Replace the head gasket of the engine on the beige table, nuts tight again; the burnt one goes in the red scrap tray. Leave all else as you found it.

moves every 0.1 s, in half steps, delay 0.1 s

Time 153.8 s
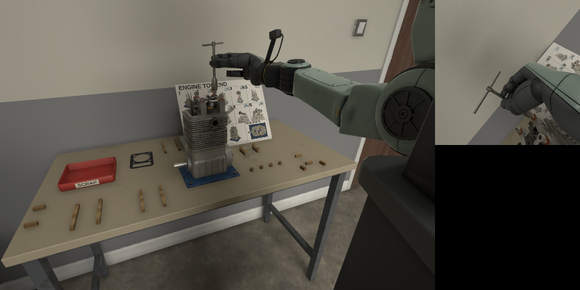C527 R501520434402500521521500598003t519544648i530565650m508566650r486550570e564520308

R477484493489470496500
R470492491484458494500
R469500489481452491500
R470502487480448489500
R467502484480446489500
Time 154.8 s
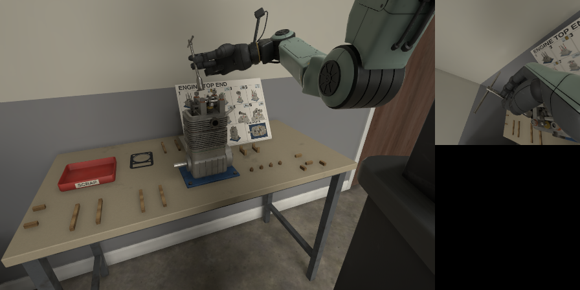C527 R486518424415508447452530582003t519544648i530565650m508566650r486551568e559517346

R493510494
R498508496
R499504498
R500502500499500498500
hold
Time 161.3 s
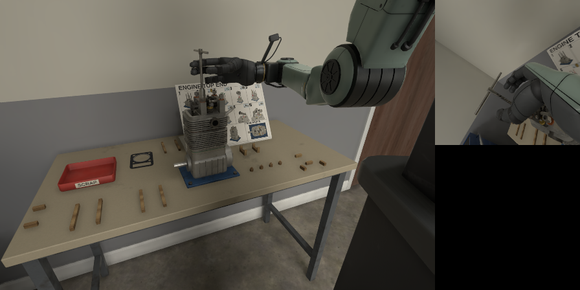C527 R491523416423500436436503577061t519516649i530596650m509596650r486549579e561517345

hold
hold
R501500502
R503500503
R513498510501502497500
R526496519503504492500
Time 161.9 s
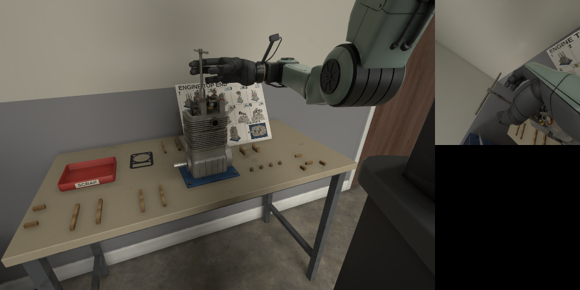C527 R492523417423500436436503577070t519511649i530600650m509600650r486549579e561517345

R536490528505508482500
R545482533508514473500
R538474527511518465500
R517466510512518462500
R501464497512518462500
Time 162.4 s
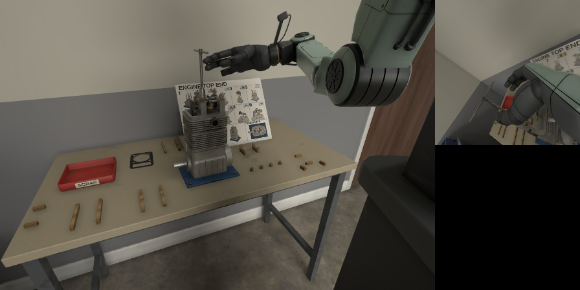C527 R501519425419523447448511584070t519511649i530600650m509600650r486549579e563517345

R496462495511518460500
R496460495514520457500
R497456497515522454500
R495458493513522455500
R489464490514522457500
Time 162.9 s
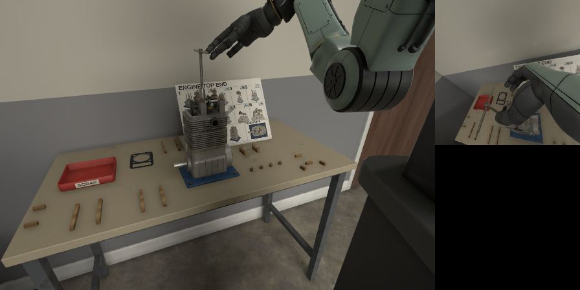C527 R501510424428561468472517595070t519511649i530600650m509600650r486549579e561518341

R485472487513520459500
R482476484513518459500
R479484481512518462500
R475490478511516465500
R474492476509516466500
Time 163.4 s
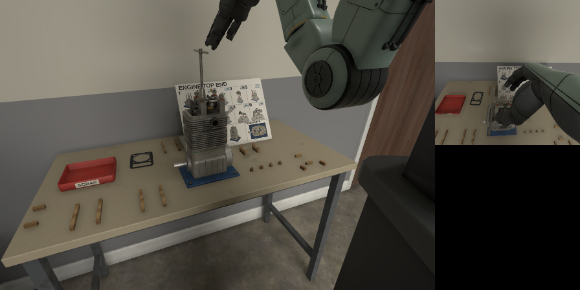C527 R498504421450586488496511599070t519511649i530600650m509600650r486549579e553517343

R474496476508516464500
R473502479508516464500
R474506481510516463500
R476508480510516463500
R483518486509516466500
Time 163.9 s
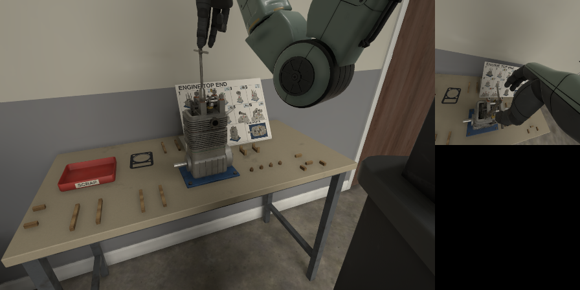C527 R492504415484599505516498599070t519511649i530600650m509600650r486549579e540515343

R490534493507514471500
R495528498505508481500
hold
hold
R503500501
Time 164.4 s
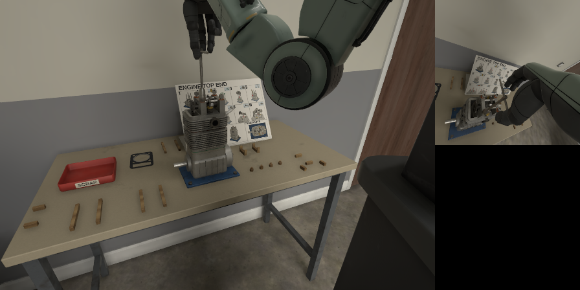C527 R491510414503599510524490597070t519511649i530600650m509600650r486549579e535515339

hold
R500500500500490500500
R501500502500464500500
R501500502500444500500
R503500503501438502500
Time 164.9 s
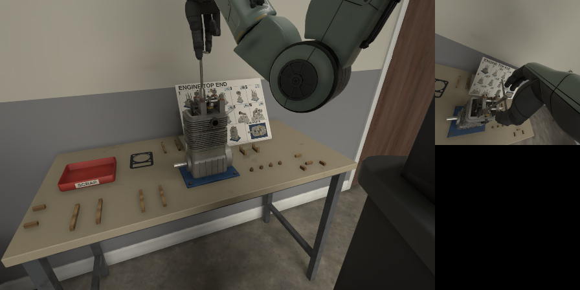C527 R491510414501599510505490599070t519511649i530600650m509600650r486549579e538516338

R503500503501436502500
R502500504501434502500i501500500
R503498507505442502500t495501500
R518494516515464509500
R526490530524484516500t493502500i502499500
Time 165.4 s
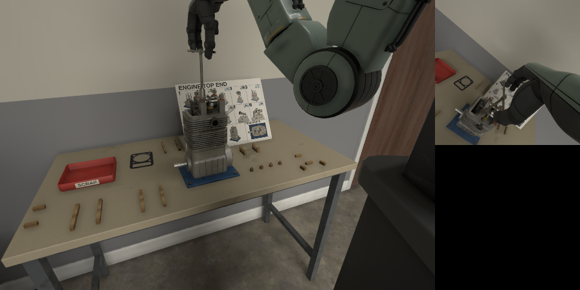C527 R492509416494599512453487587072t524509649i530601650m509600650r486549579e548518337

R519488548530492518500t493504500
R499490562523496514500
R467496565512498508500i499500500
R439500551
R423500518
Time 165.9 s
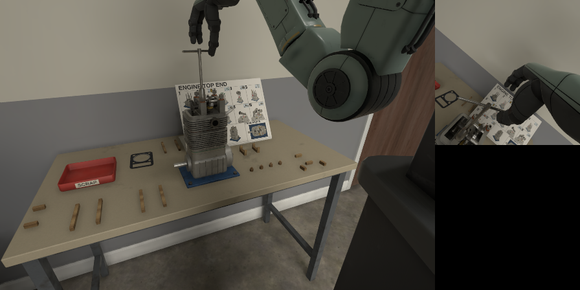C527 R490507431482594528451466580069t517512649i531600650m509600650r486549579e553519335

R425498483t501501500
R444498446
R474498426t502500500
R510498424t503499500
R542500436
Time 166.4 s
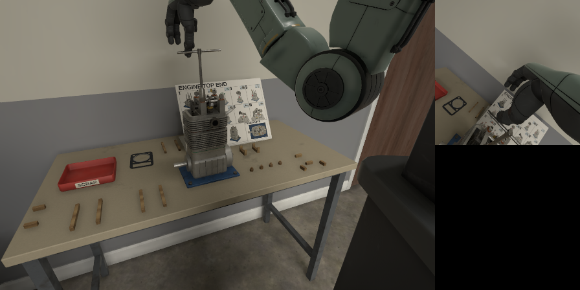C527 R476506420483594529451466580068t517513649i531600650m509600650r486549579e548518335

R565502465t502499500
R576500499t501499499
R570500535t501499499
R546500561
R509500577t500498500
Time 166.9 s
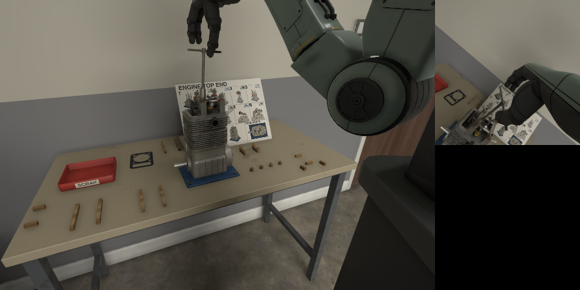C527 R493506419482594529451466580069t521512648i531600650m509600650r486549579e557520326

R476500574
R444500553t499500501
R428498520
R427498482
R439498450
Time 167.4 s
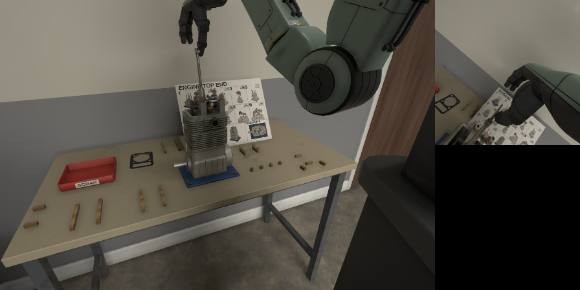C527 R482506432483594528451467580071t519510649i531600650m509600650r486549579e549518339

R469498429t500501500
R504500424
R539500435
R566500460
R577500497
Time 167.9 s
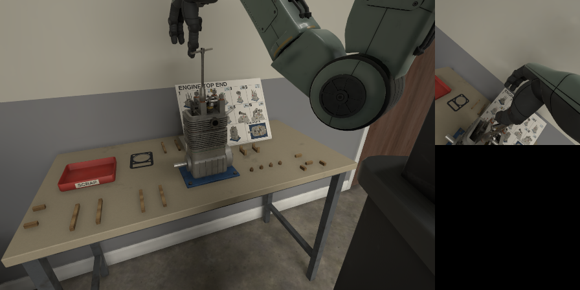C527 R481506414482594530451466580069t519512649i531600650m509600650r486549579e552520330

R570500531
R548500560
R516500576
R478500575
R448500556
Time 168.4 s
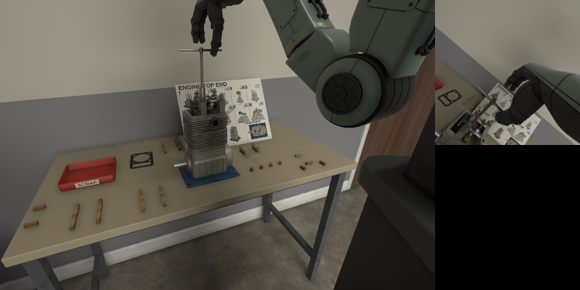C527 R493506427482594529451466580070t520511649i531600650m509600650r486549579e555520331

R427498523
R425498487
R438498453
R463498431
R501498423
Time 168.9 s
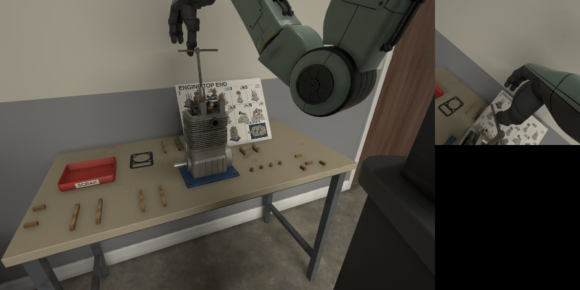C527 R477506428483594529451466580070t519511649i531600650m509600650r486549579e547518338

R536500432
R564500457t501500499
R577500491
R571502528
R552502558
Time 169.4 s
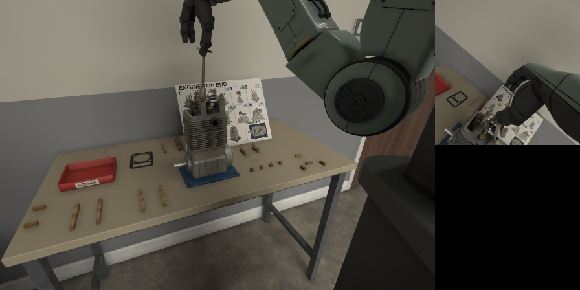C527 R489506415482594529451465580069t520512648i531600650m509600650r486549579e556520326

R518500577t499499500
R483500577
R451498558t499500501
R431498526
R424498490
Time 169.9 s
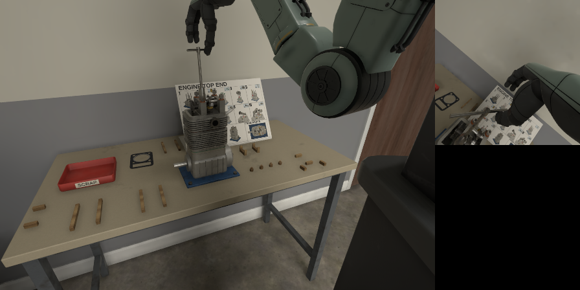C527 R487506432482594528450467580071t519511648i531600650m509600650r486549579e551518338

R435498456
R461498432t500501500
R490498426
R510500443
R516500467
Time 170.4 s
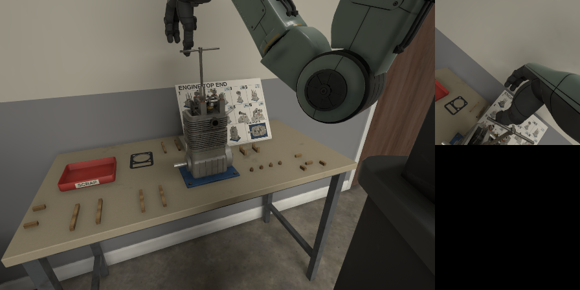C527 R475506420483594529451466580069t519512649i531600650m509600650r486549579e548519334

R510500489t501500500
R502502499
hold
Rt500499500
R502492499t500503500i500498500m500497500
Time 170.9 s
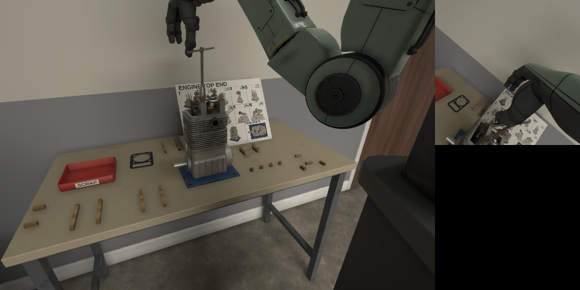C527 R477506416482594529451466580069t520512649i531600650m509600650r486549579e551519331

R502476499t500506500i500494500m500494500
R512468501496500506500t500509500i500491500m500491500
R539480505489502520500t500511500i500489500m500489500
R561492504483502531500t500510500i500489500m500489500
R569502503481502537500t500510500i500489500m500489500
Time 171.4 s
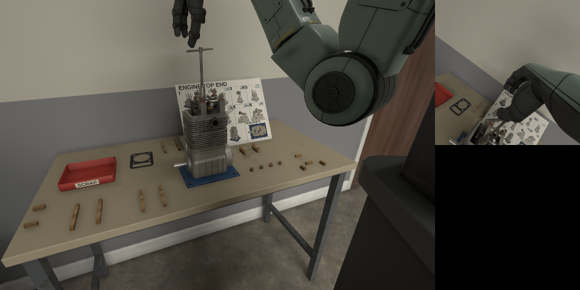C527 R481501416476594526453466582052t520521649i531591650m509591650r486549579e551519332

R567506503480502535500t500510500i500489500m500489500
R563510503482502534500t500510500i500494500m500494500
R561512504482502534500t500504500i500495500m500495500
R561514504481502532500t500504500
R560518502480502535500t500503499i500496499m500497499
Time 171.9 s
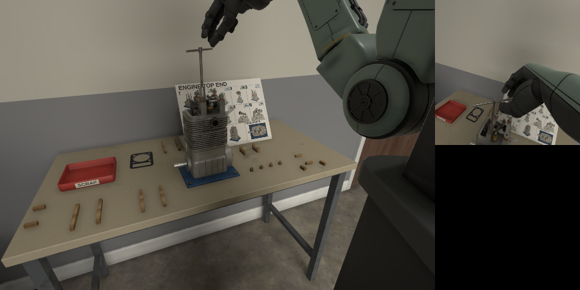C527 R499502416443582508467468589023t520535649i531577650m509577650r486549579e561521322

R551528502475504544500t500502500i500499500m500499500
R539538505471504554500
R521552504467504560500i500501500m500501500
R508560503466504563500
R503562501464504564500
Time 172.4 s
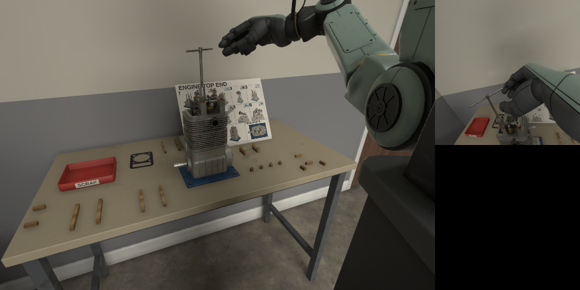C527 R509511416411545493483481597020t520537649i531576650m509576650r486549579e562521311

R497560499467504558500
R486548497474504546500
R474532496482504530500
R461518495491502515500
R452508495
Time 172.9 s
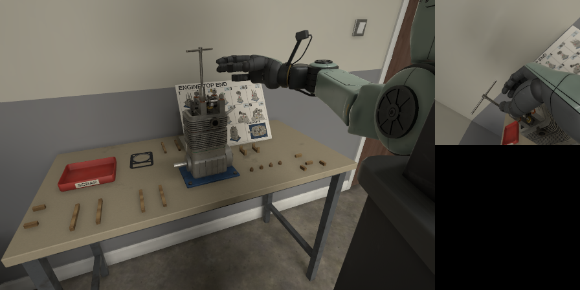C527 R505522416400500490490500600020t520537649i531576650m509576650r486549579e562520306

R450504496
R455504496
R465504496
R477502497
R488500499
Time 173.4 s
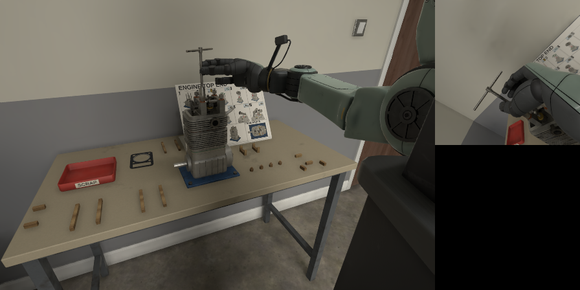C527 R493523415400499490490500600020t520537649i531576650m509576650r486549579e564520305

hold
hold
Rt500502500
R500502500t500505500i500496500m500496500
Rt500506500m500495500
Rt499506500i500495500
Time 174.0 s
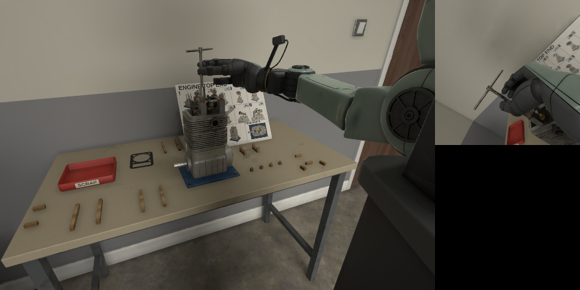C527 R492523415400500491491500600015t520540649i531574650m509574650r486549579e564520305

Rt499505500i500495500m500495500
Rt500505500i500495500m500495500
Rt500506500i500495500m500495500
Rt500503499i500499500m500499500
Rt501507498i499498499m499498499r500500499
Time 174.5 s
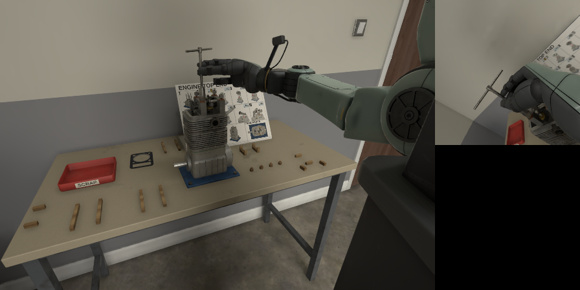C527 R492523415400500490490500600005t519544650i531568651m509568650r486549579e564520305

Rt501508496i499497498m499498498r500500496
Rt501509497i499495498m499496498
Rr500500496
Rr500500497
Rr500500497
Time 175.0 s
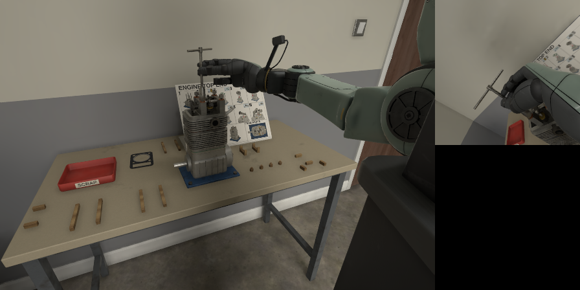C527 R492523415400500490490500600004t519545649i531568650m508568650r486549575e564520305

Rr500501497
hold
Rr500501497
Rt500506498i500497499m500497499r500501498
Rt500502500i500499500m500499500r500500501
Rt500499500i500501500m500501500
hold
Rt500499500i500501500m500501500
Ri500501500m500501500
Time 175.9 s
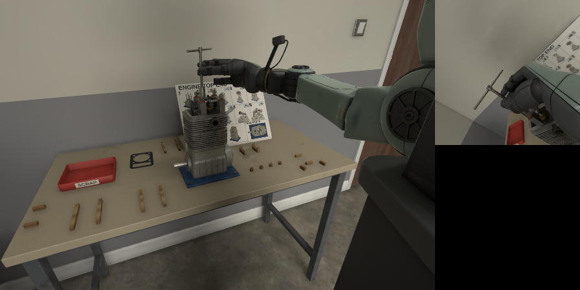C527 R492523415400500490490500600006t519544649i531569650m508569650r486550572e564520305

Rt500497500i500503500m500503500
Rt500496500i500504500m500504500
Rt500496500i500503500m500502500r500499501
Ri500501500m500501500r500499504
Rr500499505
Rr500499505
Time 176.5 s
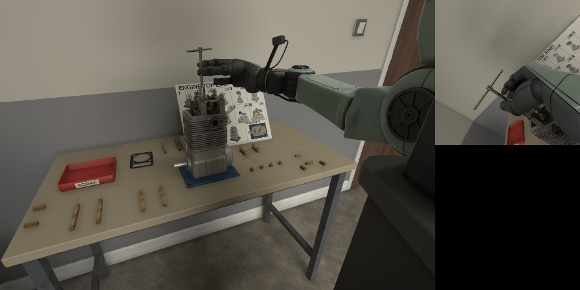C527 R492523415400500490490500600015t519539649i531573650m508573650r486549573e564520305

Rr500500504
R499500498500508500500
R498500496500514500500
R498500496500510500500
hold
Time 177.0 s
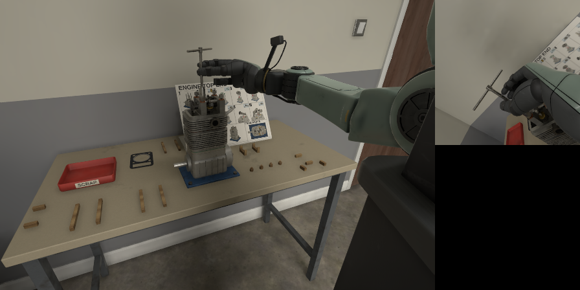C527 R492523415400500497497500600015t519539649i531573650m508573650r486549579e565520303

hold
hold
hold
Rt501504500i500498500m500498500
R501500497t501507500i500495500m500495500
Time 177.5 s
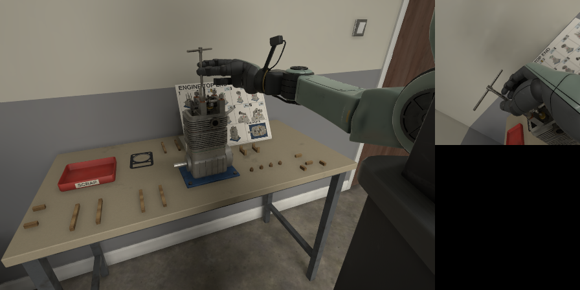C527 R492523415400500497497500600015t519539649i531573650m508573650r486549579e566520302

Ri500495500m500495500
Rt500506500i500494500m500494500
Rt500501500m500499500
Rt500506498i499498499m500498499
Rt501509497i499498499m500497498r500500496
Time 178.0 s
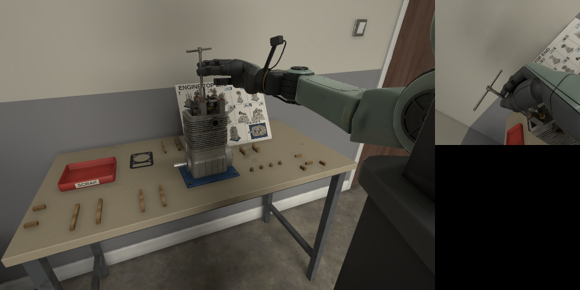C527 R492523415400500497497500600005t520544650i531568651m508568651r486549579e566520302

hold
Rt501509497i499495498m500495498
Rr500500497
Rr500500497
hold
Rr500501497
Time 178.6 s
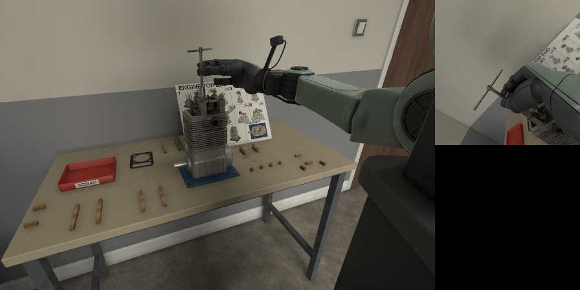C527 R492523414400500497497500600004t520545649i531568650m508568650r486549574e566520302

hold
hold
R500498500i500496499r500501498
Re499510498
R500500500e501520497
Re501520497
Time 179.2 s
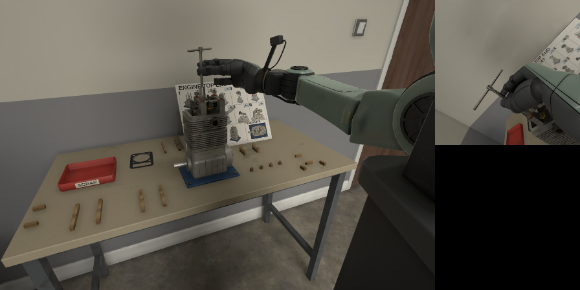C527 R492523414400500497497500600004t520545649i531568650m508568650r486551569e566520302

R500500500
R500500500
hold
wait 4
R500494500t501513496i498494498m499494497
R500490500t502517494i498492497m499492496
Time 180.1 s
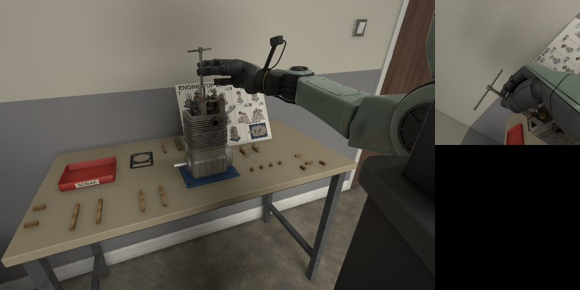C527 R492523414400500497497500600004t520545649i531568650m508568650r486551569e566523302

R500484500t502518494r500501499
R500480500
R500478500503500497500r500501499
R500476500508496492500
R502474499521490482500
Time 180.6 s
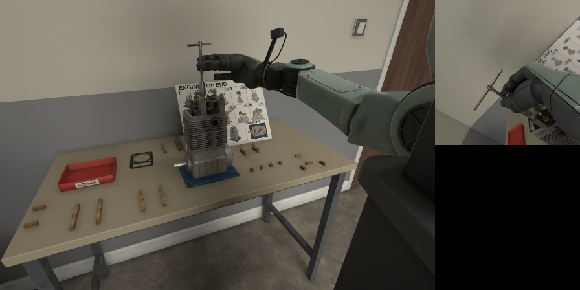C527 R492519415400501497497499600003t520546649i531568650m508568650r486552568e566523301

R505474502532486469500
R511482504539482459500
R519492505542480456500
R531498506541482454500
R541502508539482450500
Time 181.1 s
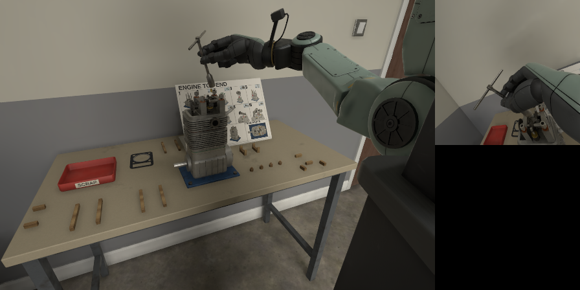C527 R494515415406534489479473594003t520546649i531568650m508568650r486552568e563524310

R553506512536482447500
R565510513533482446500
R578510514531482445500
R589510514528482444500
R593510514522484445500
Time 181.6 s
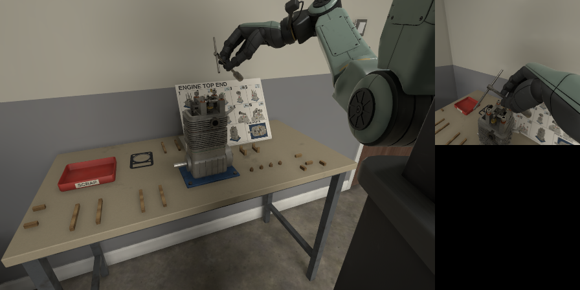C527 R509519417433574494450461578003t520546649i531568650m508568650r486552568e563524323

R593514514517486449500
R585530524513486455500
R571548537509486461500
R558564547508486468500
R550578550507484471500
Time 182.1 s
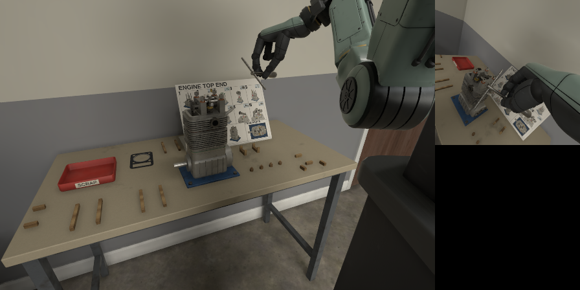C527 R538528424477597504424480561003t520546649i531568650m508568650r486552568e565523335

R549586548507480471500
R550586544505478472500
R552588539504478470500
R554588533504474470500
R556590528502470471500
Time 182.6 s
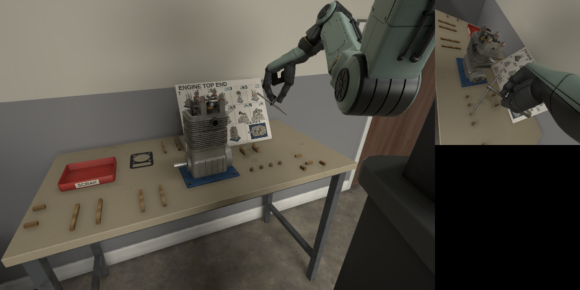C527 R554552437503600507411500545002t520546649i531568650m508568650r486552568e567521344

R557590521500466470500
R559590516498462470500
R560592509498458470500
R562590501496454471500
R561588495492450473500
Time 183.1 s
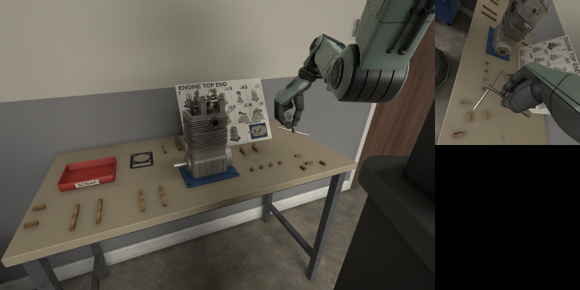C527 R569575443525596510404523516002t520546649i531568650m508568650r486552568e570517354

R554582489490450476500
R545574487490456482500
R528564490493470490500
R514556492498484495500
R505544496498494496500
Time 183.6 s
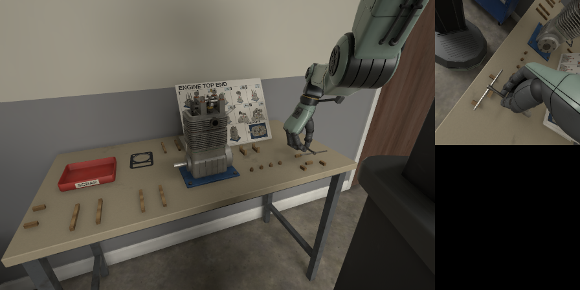C527 R586600441539590518415543470002t520546649i531568650m508568650r486552568e572513364

R499532498
R498520501
R500512500
R500504500
hold
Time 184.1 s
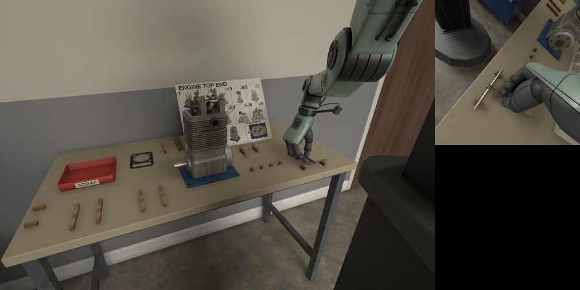C527 R586608441540590518416544467002t520546649i531568650m508568650r486552568e572511367

hold
Rt501508498i499496499m500496499
Rt499500500i500499500m500499500
Rt500499500i500501500m500501500
hold
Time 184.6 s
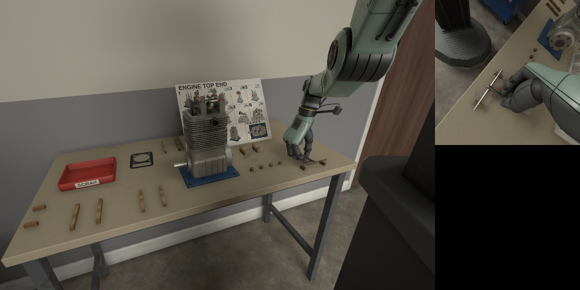C527 R586608441540590518416544467005t519545649i531568650m508569651r486552568e572511367

Rt500500499i500502500m500501499
Rt500499500
Rt500495500i500505500m500505500r500500501
Rt500492500i500507500m500507500r500498505
Ri500505500m500505500r500497508
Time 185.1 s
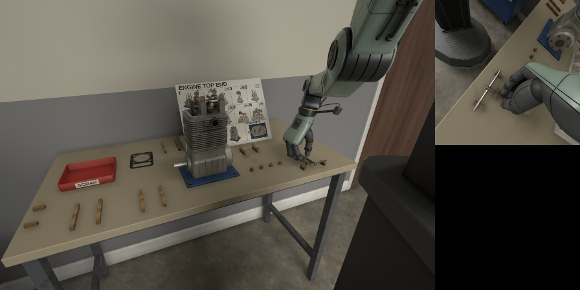C527 R586608441540590518416544467012t519541649i531572650m508573650r486552569e572511367

Rr500497508
Rt500499500r500499506
hold
Rr500500502
hold
hold
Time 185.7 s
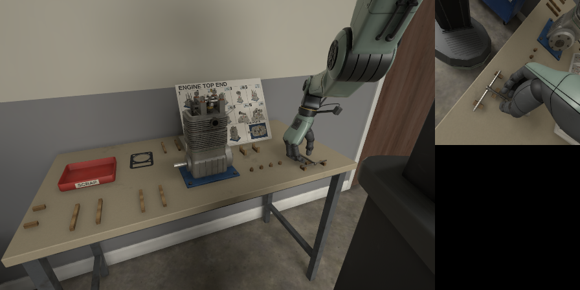C527 R586608441540590518416544467021t519536649i531576650m508576650r486549579e572511367

R497494499t500498500i500502500m500501500
R495486498
R489476496
R485468491m500501500
R480456489
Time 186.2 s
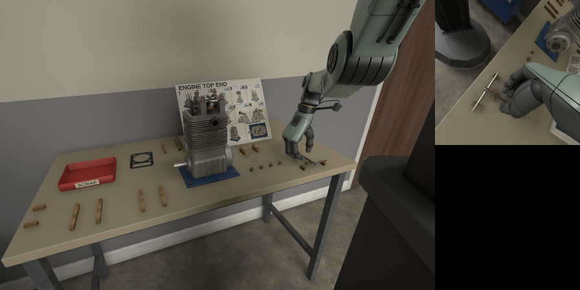C527 R584604440540590518416544467024t519534649i531578650m508577650r486548579e571512365

R475446489
R476448491500500500500
R481460491
R489478494
hold
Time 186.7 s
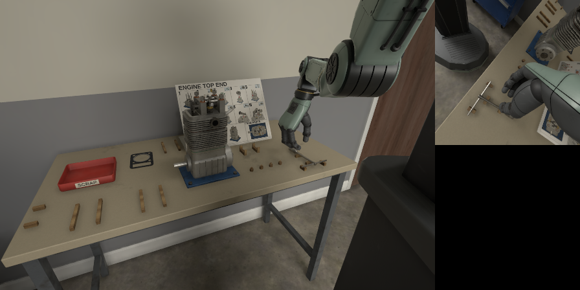C527 R579592437540590519416544467024t519535649i531578650m508578650r486548579e568516357

hold
R501500502
hold
hold
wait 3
R500496500
